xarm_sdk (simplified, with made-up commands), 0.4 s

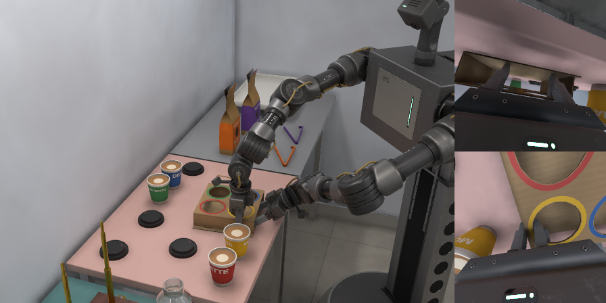R 637 -40 37, 1 1 -100, -54 -84 -1, 15. L 565 -82 18, 66 -42 -62, 54 84 0, 80. Base. Camera 1168 1278 1058, -31 -83 -47, -94 34 1
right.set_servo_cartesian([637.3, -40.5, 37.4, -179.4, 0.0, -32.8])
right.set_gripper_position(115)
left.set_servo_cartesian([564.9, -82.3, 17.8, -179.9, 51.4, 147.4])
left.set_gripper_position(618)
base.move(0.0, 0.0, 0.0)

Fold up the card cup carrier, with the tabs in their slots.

right.set_servo_cartesian([639.5, -41.0, 35.5, -179.4, 0.0, -32.8])
right.set_gripper_position(69)
left.set_servo_cartesian([564.9, -80.6, 5.9, -179.7, 49.8, 147.3])
